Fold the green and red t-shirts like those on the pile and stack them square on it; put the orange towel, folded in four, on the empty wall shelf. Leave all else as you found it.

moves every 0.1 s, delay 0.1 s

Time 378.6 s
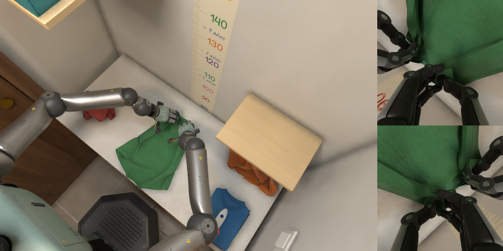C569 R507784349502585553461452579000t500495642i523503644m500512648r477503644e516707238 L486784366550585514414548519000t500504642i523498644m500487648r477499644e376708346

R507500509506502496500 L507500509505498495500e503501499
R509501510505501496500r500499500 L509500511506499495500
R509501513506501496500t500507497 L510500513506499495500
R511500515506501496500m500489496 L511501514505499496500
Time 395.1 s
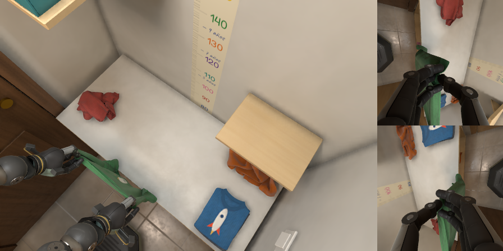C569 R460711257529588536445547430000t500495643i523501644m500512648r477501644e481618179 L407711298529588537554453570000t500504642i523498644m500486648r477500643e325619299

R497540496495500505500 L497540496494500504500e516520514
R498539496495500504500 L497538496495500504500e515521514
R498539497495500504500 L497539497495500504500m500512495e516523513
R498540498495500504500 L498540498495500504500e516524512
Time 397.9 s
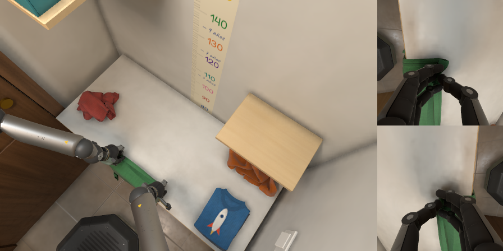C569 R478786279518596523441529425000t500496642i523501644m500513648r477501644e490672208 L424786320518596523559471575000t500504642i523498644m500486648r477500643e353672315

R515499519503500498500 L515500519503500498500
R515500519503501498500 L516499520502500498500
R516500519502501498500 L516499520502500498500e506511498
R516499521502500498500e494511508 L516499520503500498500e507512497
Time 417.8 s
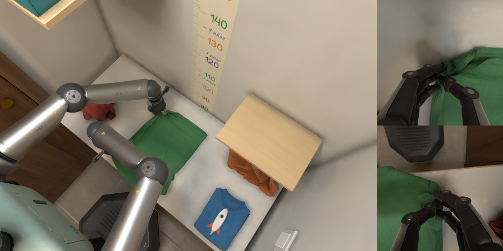C569 R421784321495600504421494561000t500493644i523495644m500510649r477496644e478686278 L468786376502600504578501438000t500505642i523496644m500488647r477495645e408681340

R506488494502500502500 L503492496501500497500
R507491493502500502500 L504494495
R508491493502500503500 L505493495501500499500
R509491492502500503500 L505494494
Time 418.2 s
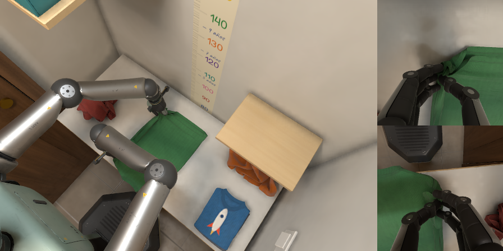C569 R423779319492599507422489561000t500493644i523495644m500510649r477496644e485683276 L470783375505600506578500438000t500505642i523496644m500488647r477496645e405678342

R510491491502500503500 L505495493501500499500
R510492491502500503500 L506495493
R511493490502500503500 L505495494
R511495490502500503500 L506497494501500500500
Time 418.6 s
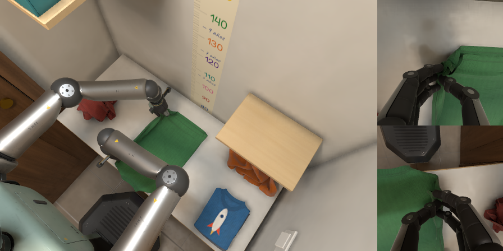C569 R428776316487599510422484561000t500493644i523495644m500510649r477496644e494682271 L473781373506600507578500438000t500505642i523497644m500488647r477496645e405677342

R512496490503500503500 L506498494
R511499491503500504500 L506499494501500499500
R511501491503500504500 L505499494
R510503490503500504500 L505501494
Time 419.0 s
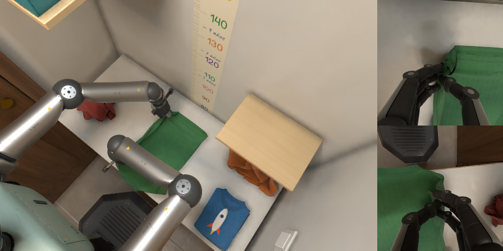C569 R433775312482597514424477560000t500494644i523495644m500510649r477496644e503683264 L476780371507599508578500438000t500505642i523497644m500488647r477496645e407677341

R510504490503500504500 L506502494
R510506490503500504500 L506503494
R511507491504500504500e518506479 L505504494
R509507492504500504500 L504504495
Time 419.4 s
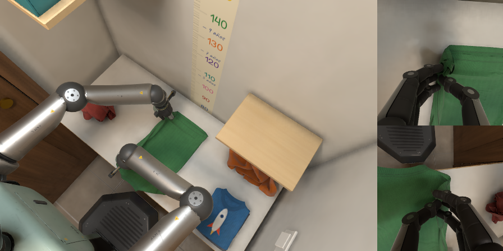C569 R437777308476595519425470559000t500494644i523495644m500510649r477496644e511686256 L479782369507599508578500438000t500505642i523497644m500488647r477496645e409678339

R508507493503500505500 L504504496
R507509493503500505500 L503505496499500501500
R506510494504500504500 L503506496
R505510495503500503500 L502505496
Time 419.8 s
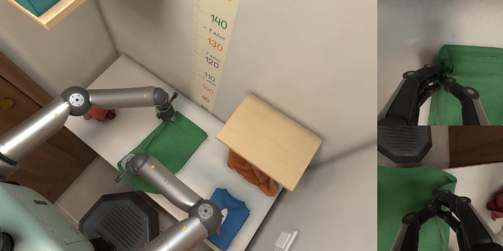C569 R441781305470592524427461557000t500494644i523495644m500510649r477496644e518690247 L481784368506600507578500438000t500505642i523497644m500488647r477496645e413680336

R503507497502500503500 L501503498
L499501499
hold
hold
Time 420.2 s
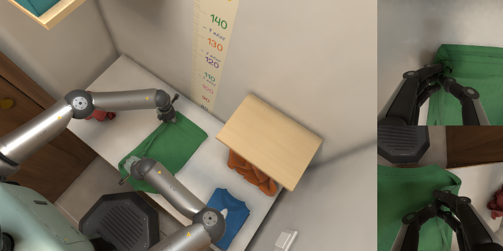C569 R442784304466590526429457556000t500494644i523495644m500510649r477496644e520694241 L481786367506600507578500438000t500505642i523497644m500488647r477496645e414682334

L499499499
hold
hold
L498500499
R498500500
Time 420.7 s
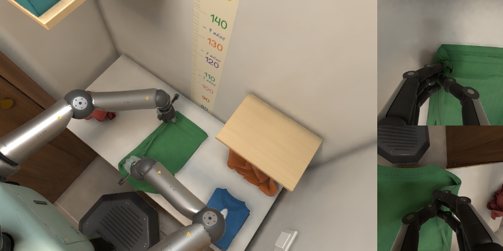C569 R442784305466591526429458556000t500494644i523495644m500510649r477496644e520693242 L482786367506600507578500438000t500505642i523497644m500488647r477496645e414682334

hold
L498499499
hold
hold
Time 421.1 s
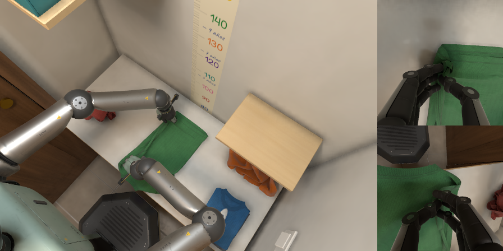C569 R442784305466591526429458556000t500494644i523495644m500510649r477496644e520694242 L481786367506600507578500438000t500505642i523497644m500488647r477496645e414682335

Lt500493497
R501499497501500500500 L499499500
R503500496501500501500 L499500501
R505500494501500502500 L498501501i500501500m500510497r500501500
R506501492502500502500 L498501501
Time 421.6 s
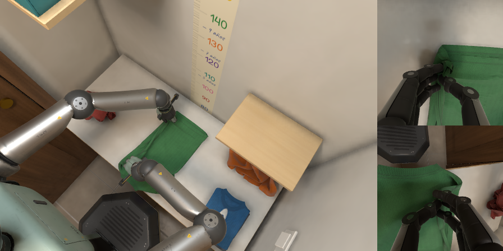C569 R443784304466590527429456556000t500494644i523495644m500510649r477496644e521694240 L481786367506600507578500438000t500505643i523497644m500488647r477496645e414683334

R506501492502500502500 L498502502
R507502492502500502500 L497502502t500492497r500502500
R506503493502500502500 L496502502
R506504493502500502500 L496502503t500492496i500501500
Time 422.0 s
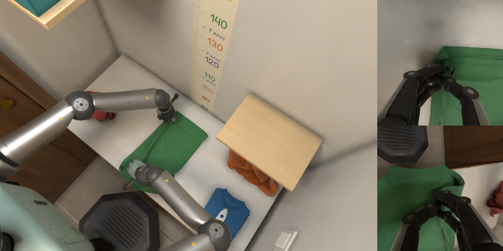C569 R446785300463588530431452554000t500494644i523495644m500510649r477496644e524695233 L481787368506600507578500438000t500505643i523497644m500488647r477497645e415684334

R504503494501500502500 L496501503t500492496m500511496r500501499
R503503496 L496500502
R501501498 Li500501500
L498500500
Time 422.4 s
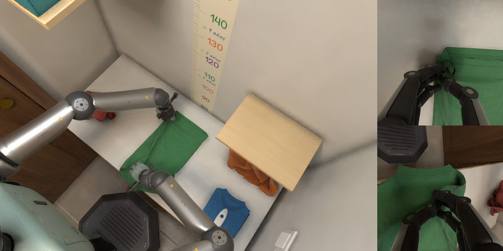C569 R448786299461587531432450554000t500494644i523495644m500510649r477496644e526697228 L480788370506600507578500438000t500505643i523498644m500488647r477498644e414684334

hold
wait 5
R500500499t500509496i500501500m500487495r500501500 L499499498t500493497m500510497r500499501
R501499498t500505498i500505501m500490496r500505501 L500499498t500498499i500497501m500507498r500497502
R501499497t500497500i500513502m500497497r500511502 L501499498t500507501i500491502m500501499r500491503
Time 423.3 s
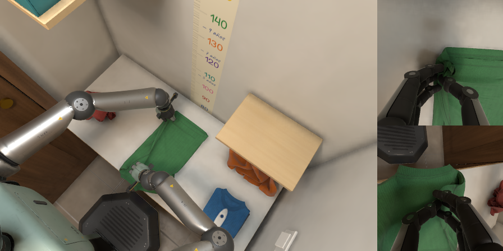C569 R448786298461587531432450554000t500494644i523495644m500510649r477497644e526697228 L480788369506600507578500438000t500505643i523498644m500488648r477498644e414684334

R501499498t500498501i500510503m500496497r500509502 L500500497t500506502i500493502m500503499r500493502
R502499498t500494501i500510502m500499497r500511502 L500500497t500510502i500492502m500499499r500490502
R502499498t500496501i500505501m500499498r500506501 L500499498t500506501i500497500m500500499r500494501
R501499498t500493501i500506501m500503499r500506501 L500499498t500509501i500495501m500496500r500491501
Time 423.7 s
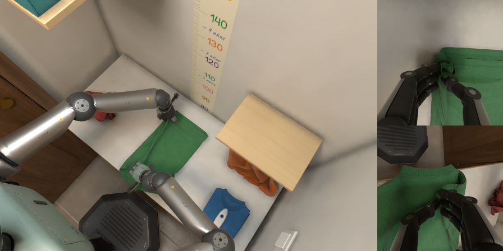C569 R449786297461587531432450554001t500490645i523507646m500509646r477508646e527696227 L481788369506600507578500438006t500512645i523490646m500489647r477490646e415684334

R501499498t500498500i500503500m500502500r500501500 L500499497t500502500i500498500m500499500r500494501
R501499498t500496500i500505500m500505501r500504500 L500499497t500503500i500495500m500496500r500491501
R502499498t500499500i500502500m500502501r500501500 L501499498t500501500i500497500m500498500r500494501
R502499497t500496500i500505500m500505501r500505500 L503499497t500504500i500494500m500495500r500492500
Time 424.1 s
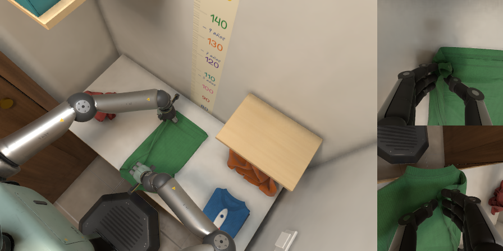C569 R450786297461587531432450554008t500486645i523512646m500512646r477512647e527696225 L482788368506600507578500438014t500517645i523486646m500486647r477483647e416684333

R503498497t500499500i500501500m500501500r500501500 L506499495t500501500i500498500m500498500r500496500
R505497495t500496500i500504500m500504500r500504500e503495495 L509499494t500504500i500496500m500496500r500494500
R506497494t500499500i500501500m500501500r500501500e504495493 L510500494t500502500i500498500m500499500r500497500
R506496494t500496500i500504500m500504500r500504500e504495493 L509500493500500500500t500504500i500496500m500496500r500496500
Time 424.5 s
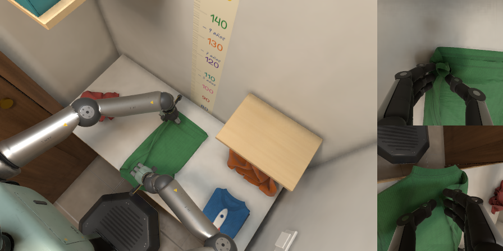C569 R452785295461587531432450554014t500483645i523515646m500515647r477515647e528695223 L486788367506600507578500438020t500520645i523482647m500481647r477477647e419686329

R506495494t500499500i500501500m500501500r500501500 L508499493t500502500i500498500m500499500r500499500
R505494495500500499500t500496500i500504500m500504500r500504500 L506498494t500503500i500497500m500497500r500499500
R504494496499500498500t500495500i500505500m500505500r500505500 L503498495501500499500
R504492496497500497500 L500496497502500498500i500499500r500501500
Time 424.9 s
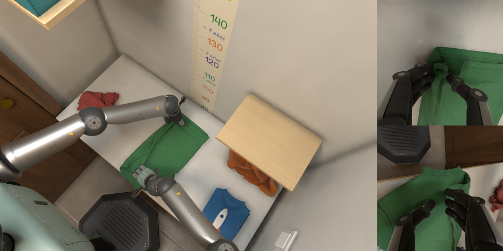C569 R455783293461587531431451554019t500481645i523518647m500518647r477518647e530693220 L490788364506600507578500438026t500522645i523479647m500479647r477474647e424689322

R503490496496500496500 L499492497503500497500r500502500
R502488497496500495500 L498488497503499497500r500503500
R502488497496500495500 L498486496503500497500r500503500
R502489498497500496500 L498486497503500498500
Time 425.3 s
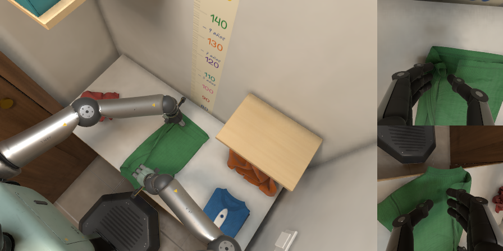C569 R457779291467591526429458556026t500477645i523522647m500522647r477522647e530689223 L491784363509599512579500438028t500524645i523478647m500478647r477476647e420684328

R501491498498499496500 L497489498
R503492497499497496500 L494491500500497498500
R505492495500494495500 L490491502500493497500
R509489494501490493500 L485488503500489497500e482496516
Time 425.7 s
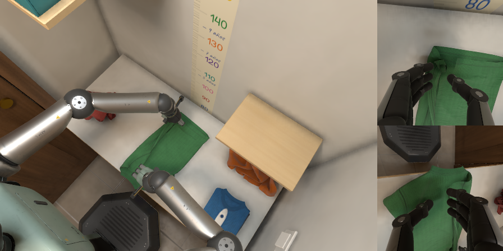C569 R459775290472593523425464555027t500477645i523522647m500522647r477522647e530684226 L489780363511598514581499441028t500524645i523478647m500478647r477478647e416679334

R511486493502486491500 L482484503499486497500e478496517
R513485493502485490500 L480484503499484496500
R514486493502485490500 L480484502499484496500
R513487495502485490500 L481484501499484496500
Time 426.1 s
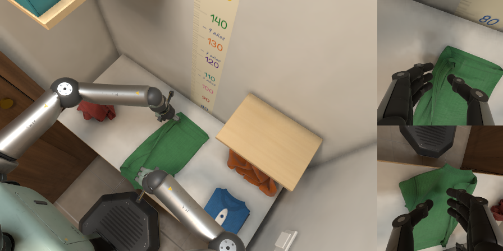C569 R465770287480596521411473537027t500477645i523522647m500522647r477522647e530678226 L482774364513598516591494460028t500524645i523478647m500478647r477478647e405676342

R512489496502485490500e498483505 L482486499499484496500
R512490497502485490500 L483488498499484496500
R512492499502485490500 L485490496499485496500
R511494500501485490500 L486492494499485496500
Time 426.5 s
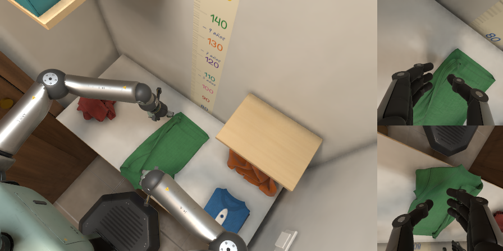C569 R471765286489597520402486515027t500477645i523522647m500522647r477522647e530670226 L475768364515597519598488483028t500524645i523478647m500478647r477478647e395674348

R510495501502485490500 L488492492499484496500
R509498502501485491500 L489495490498484497500
R508499503500486492500 L491496490498485497500
R505500502500492495500 L494498494498491498500
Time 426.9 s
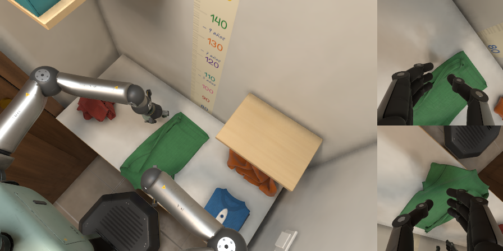C569 R476764287498598520400500491027t500477645i523522647m500522647r477522647e529667228 L470766361516596521598482507028t500524645i523478647m500478647r477478647e389674351

R501500500500497498500
L499499499500500500500
L500499499
R500499500500499499500 L499499498500499500500
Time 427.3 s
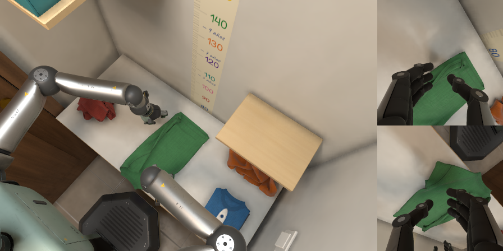C569 R477764287500598520401503486027t500477645i523522647m500522647r477522647e528666230 L469766360516597520597481512028t500524645i523478647m500478647r477478647e387674352

R504499502500494496500 L495498493499493499500
R508500505500487494500 L491497488498487497500
R510500508500484493500e495494508 L489497486497484496500
R511500510500484492500 L488497485497484497500e496498502
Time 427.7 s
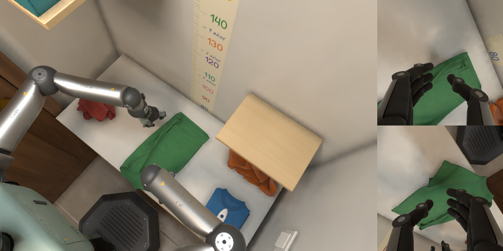C569 R479764289504598520404509473027t500477645i523522647m500522647r477522647e528666231 L467765356516596521594478526028t500524645i523478647m500478647r477478647e386675352

R512501510500485492500 L488498484497484497500e498492501
R513501510500485492500 L488497483497484497500e497494501
R513500512500484491500 L488497483497483497500e497496501
R513501512500484491500 L488498483497483497500e499492500
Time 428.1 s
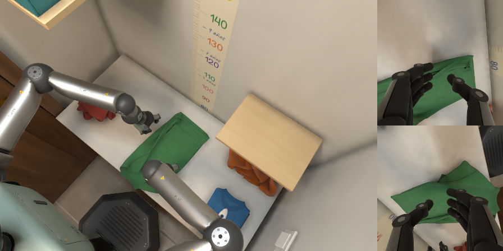C569 R485765294511597521415520451027t500477645i523522647m500522647r477522647e526663234 L462764350516596521584475549028t500524645i523478647m500478647r477478647e383673353

R512501513500484492500 L489498482497484496500e499490500
R512502513499484492500 L489499482497484497500e499492500
R512502513500484492500 L489499482497484497500e499494500
R512502514500484492500 L489499482497484497500e500499500
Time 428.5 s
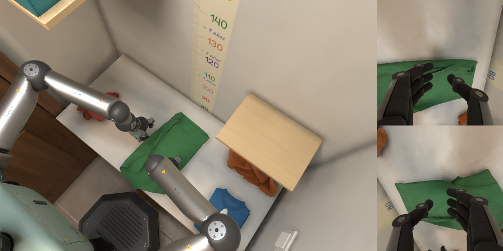C569 R491765300517596524433529431027t500477645i523522647m500522647r477522647e525662237 L457764342516596521567474569028t500524645i523478647m500478647r477478647e382669353

R512501514499484493500 L490499482496483497500e502497499
R511501515498484494500 L492499482496483498500e507492497
R512502515497484495500 L495500478496483498500e512491495
R513501516497484496500 L499500475496483499500e517490493
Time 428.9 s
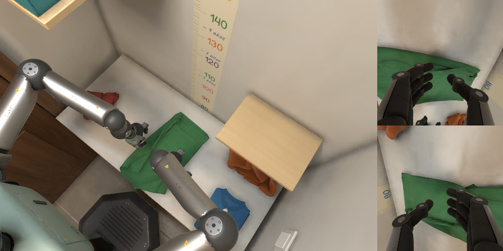C569 R497767307520594526455533417027t500477645i523522647m500522647r477522647e523662239 L453764334515597520546475585028t500524645i523478647m500478647r477478647e383667353

R514501517496483497500 L503502471496483499500e522497491
R515502518496483497500 L507502468496483499500e526496488
R515502519496483496500 L509502466495482499500e529494485
R514502519496483496500 L512502465496482499500e530499484
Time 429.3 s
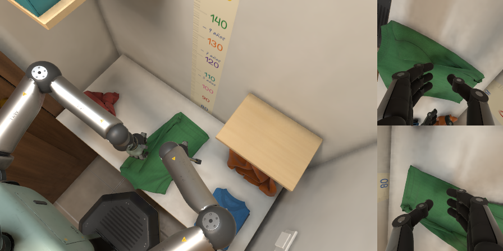C569 R504768315518595525480529406027t500477645i523522647m500522647r477522647e522661241 L456765321512598518522480595028t500524645i523478647m500478647r477478647e393664349

R513502518496483497500 L513504464496482499500e529506484
R513503517496483497500 L514504464495483499500e528503482
R513503516496483496500 L515504466495483499500e527500481
R511503515495483496500 L515504467496482499500e525504482
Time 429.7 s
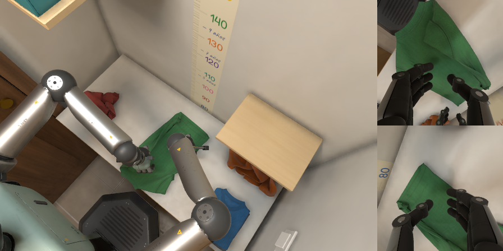C569 R510769323517596523506522403027t500477645i523522647m500522647r477522647e519661246 L462767306510599514495486599028t500524645i523478647m500478647r477478647e406664341

R509503513495483497500e492508512 L513504470496483498500e521509484
R508504511496483497500e495513509 L512505472496483498500
R507504509496483497500e495510508 L512505476495483500500
R506504507496483498500e493505510 L511505478495483501500e515506485
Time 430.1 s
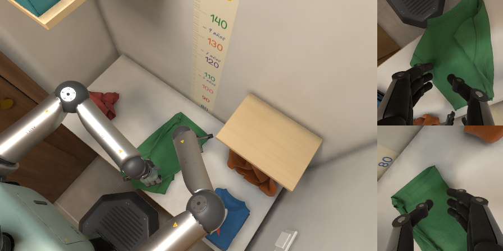C569 R514772328515597520532514406027t500477645i523522647m500522647r477522647e516663251 L468769293508599511469492595028t500524645i523478647m500478647r477478647e416667333

R506505507496483499500 L511507479495482501500e515500484
R506506506495483499500 L511508480496482500500
R505506505495483499500 L510509481496483500500
R505506505496483499500 L510510482495483501500
